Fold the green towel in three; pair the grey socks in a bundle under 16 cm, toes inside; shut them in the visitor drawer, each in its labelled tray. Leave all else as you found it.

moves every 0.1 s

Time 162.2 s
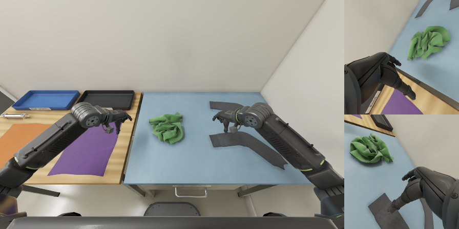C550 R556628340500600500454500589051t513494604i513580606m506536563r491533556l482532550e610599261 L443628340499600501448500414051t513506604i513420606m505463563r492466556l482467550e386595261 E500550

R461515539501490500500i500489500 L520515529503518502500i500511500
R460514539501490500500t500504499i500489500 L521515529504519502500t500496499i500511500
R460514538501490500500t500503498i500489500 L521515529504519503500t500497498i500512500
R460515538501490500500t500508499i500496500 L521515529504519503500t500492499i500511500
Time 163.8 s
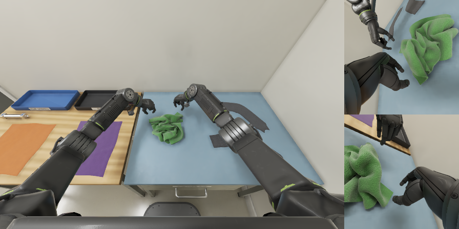C550 R511646386500600499422500563020t513516605i512562606m506537563r491534555l482533550e554592304 L466646375496599517403500475013t512479604i513443605m505463563r492466556l482467550e421598295 E500550

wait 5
L500499498
hold
hold
hold
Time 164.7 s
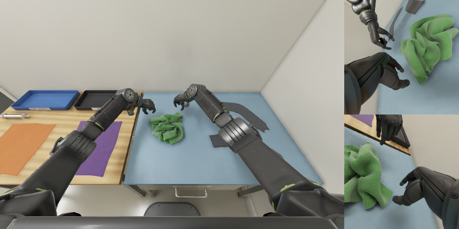C550 R511646386500600500422500563020t513516605i512562606m506537563r491534555l482533550e554592304 L466646375496598517403500474014t512479605i513443605m505463563r492466556l482467550e421598295 E500550

R500511497 L501511498
R500522496 L501522497
R500530496 L501530497
R500530497 L500530498
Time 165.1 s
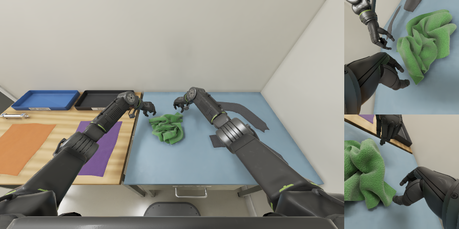C550 R510653386500600500422500563020t513516605i512562606m506537563r491534555l482533550e551593304 L466653375496599517403500474014t512479605i513443605m505463563r492466556l482467550e423600294 E500550

R500525497 L500526498
R500519496e466472509 L501520498
R500511494e473475507 L501511498
Re484485503
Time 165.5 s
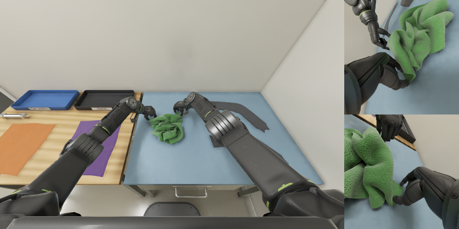C550 R510660386499600500422500563020t513516605i512562606m506537563r491534555l482533550e541585307 L466660375496599517403500474014t512479605i513443605m505463563r492466556l482467550e426602294 E500550

Re495494500
Re500501498 L501500499
Re501501498
Re502502498
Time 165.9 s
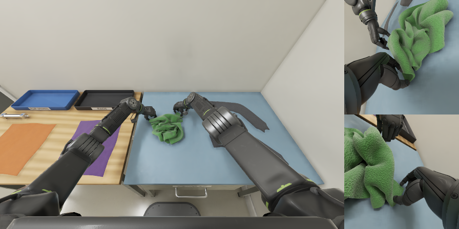C550 R510661385500600500422500563020t512517604i512562606m506537563r491534555l482533550e539583307 L466661375496599517403500474014t512479605i513443605m505463563r492466556l482467550e426602294 E500550

Re502502498
Re502502498
Re501501498
Re502500499
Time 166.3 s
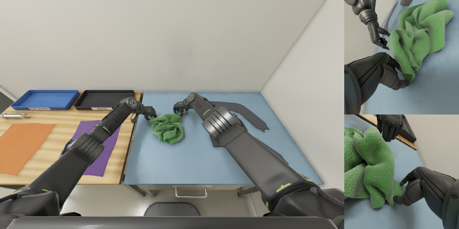C550 R510661385500600500422500563019t512517604i512562606m506537563r491534555l482533550e539583307 L466661375496598517403500474014t512479605i513443605m505463563r492466556l482467550e426602294 E500550

Re502500499
Re501501498
Re501501498
Re501501498
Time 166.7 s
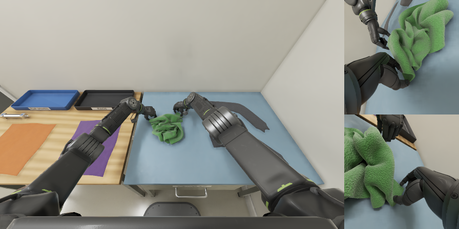C550 R510661385500600500422500563019t512517604i512562606m506537563r491534555l482533550e539583307 L466661375496598517403500474014t512479605i513443605m505463563r492466556l482467550e426601294 E500550

Re502502498
Re501501498
Re501501498
Re501501498
